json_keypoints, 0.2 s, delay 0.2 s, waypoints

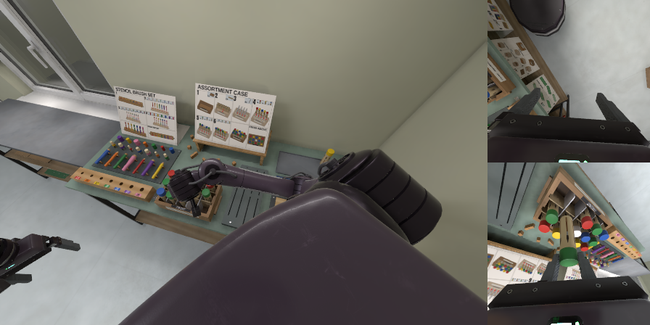R 481 -91 1068, 55 -12 -82, 21 98 -1, 35. L 510 344 1067, 0 0 -100, 0 100 0, 110. Base. Head -41 54. Camera 112 -45 1632, 44 -38 -81, -65 -76 0
{"right": {"points": [414.7, -76.0, 1166.8, 475.4, -117.5, 1068.2, 486.6, -64.1, 1067.8]}, "left": {"points": [510.6, 344.2, 1186.8, 510.3, 408.9, 1066.7, 510.3, 278.9, 1067.0]}, "base": [0.0, 0.0, 0.000], "head": [-0.711, 0.948]}

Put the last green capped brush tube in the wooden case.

{"right": {"points": [421.8, -48.6, 1166.8, 483.2, -87.4, 1067.8, 493.6, -37.1, 1067.9]}, "left": {"points": [509.9, 343.1, 1187.3, 509.8, 407.9, 1067.2, 509.8, 277.9, 1067.5]}, "base": [0.4, 0.6, 0.000]}
